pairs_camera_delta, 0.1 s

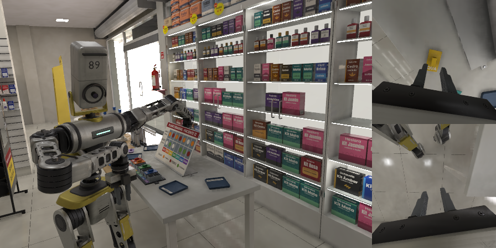R -249 301 1013, 5 98 20, 72 -18 67, 32. L 3 151 1798, -3 99 16, -98 -6 20, 32. Base. Camera 589, -5 -98 -20

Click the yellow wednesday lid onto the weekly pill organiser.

R: position x=+0 y=+0 z=+0 | L: position x=+1 y=+8 z=+0 rotation rx=+0.1 ry=+0.0 rz=-0.1 | base forward=+0 left=+0 turn_left=+0.0
